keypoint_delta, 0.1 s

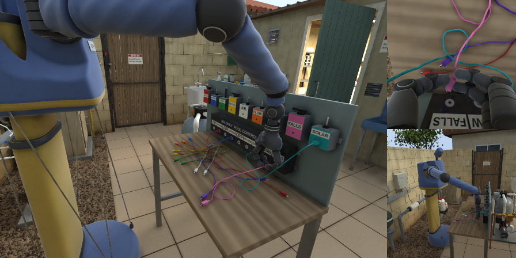R 338 452 778, 2 100 1, -43 0 90, 5, tips 0 -14 158, 15 14 157, -15 13 160. Base. Camera 550, 1 33 94, 100 -2 0

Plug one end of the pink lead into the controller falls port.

R501500500498500505502500496t500519487i500490495m500482490
